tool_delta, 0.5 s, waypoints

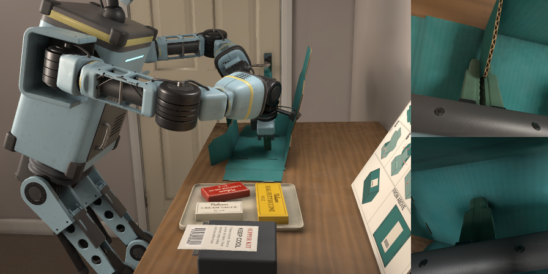R 172 375 1247, 9 90 43, -16 44 -89, 0. L 195 356 1396, 45 89 -9, -20 0 -98, 3. Base. Camera 390, -1 26 97, 100 5 0

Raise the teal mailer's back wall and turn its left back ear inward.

R500509520498499501501 L486498528501494501501 B500500500
